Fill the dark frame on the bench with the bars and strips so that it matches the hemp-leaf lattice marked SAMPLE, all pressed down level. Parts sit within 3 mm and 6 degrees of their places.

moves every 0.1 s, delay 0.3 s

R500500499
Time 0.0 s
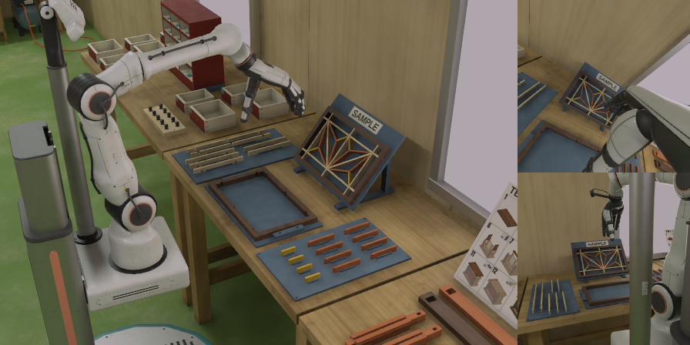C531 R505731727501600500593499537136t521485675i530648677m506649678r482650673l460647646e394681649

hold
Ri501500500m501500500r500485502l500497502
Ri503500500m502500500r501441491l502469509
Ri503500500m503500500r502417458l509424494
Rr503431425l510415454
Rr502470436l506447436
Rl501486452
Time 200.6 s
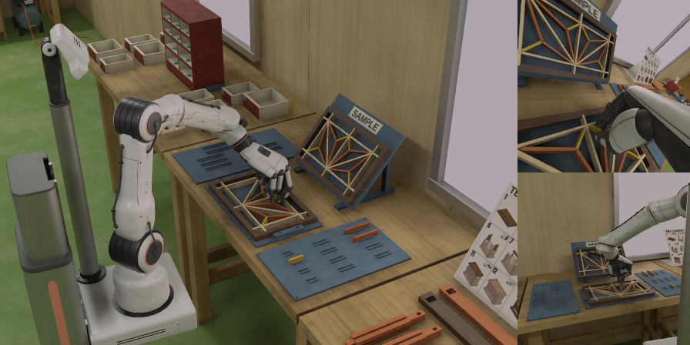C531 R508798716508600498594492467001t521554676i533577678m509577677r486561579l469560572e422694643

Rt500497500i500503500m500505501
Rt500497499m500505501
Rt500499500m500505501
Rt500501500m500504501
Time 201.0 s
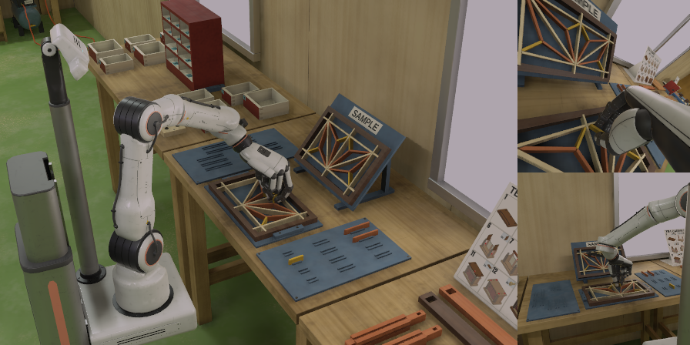C531 R508798716508600498594492467005t521552676i533579678m509578677r486561579l469560572e423694643

hold
R500499499
R501497499i500501500
R501491499
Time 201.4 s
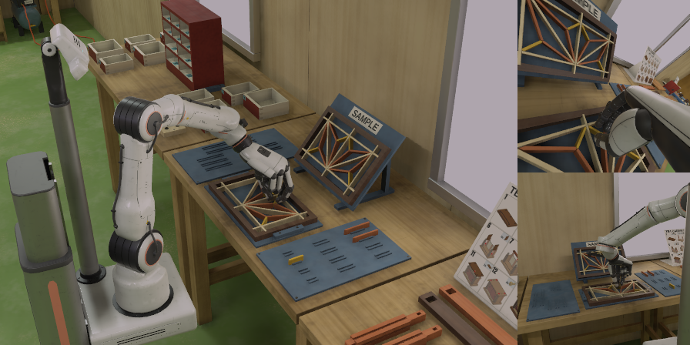C531 R508799716508600498594492467010t521550676i533581678m509582677r486561579l469560572e423694643

R500485499i500502500m500500501r500498503l501498503
R497486502502499504500t500499500m500499500r500498505l500498504
R495492505503498508500r500495507l501497508
R496498504502498508500r500498508l500499505
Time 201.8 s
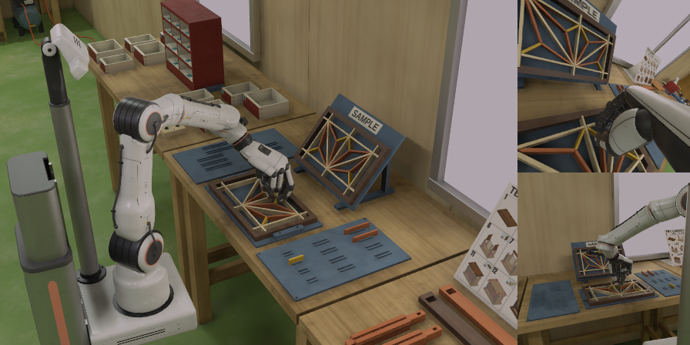C531 R508796716508600498594492467010t521551676i533582678m509584678r486561579l469560573e422694642

R497502503502499507500r500500506l500501504
R498506502r500501505l500500502
R499509500r500500503l501500502
R499508499r500500503
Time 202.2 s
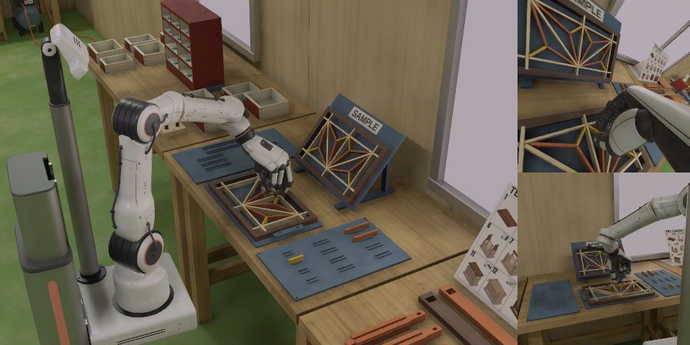C531 R506794718499600500595501469012t521550676i533583678m509583678r486556587l469557580e422694641

R500505499l501499502
R500503499
R500502498
Ri501500500l500499501
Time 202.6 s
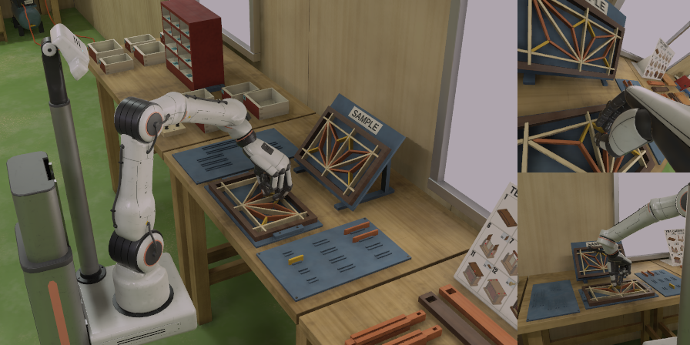C531 R505797718495600501595505469012t521550676i533583678m509583678r486557593l470557582e423694642

hold
R499501499
hold
R500500499i500501500
R501494498
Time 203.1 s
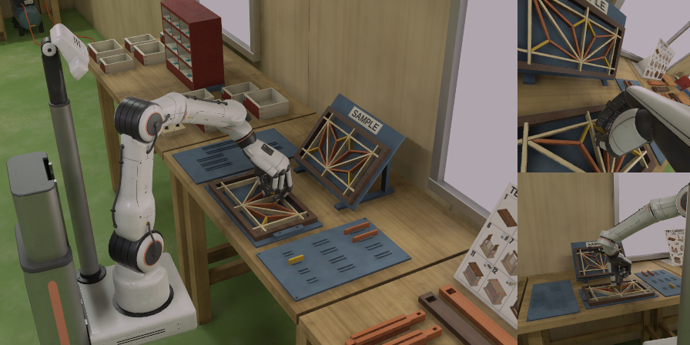C531 R506798718496600502595504469011t521550676i534583678m509583678r486557593l470555584e423694642

R505488495500501500500
R516485489500505499500
R528487482500509499500
R539490475499512498500
R546494470499514497500
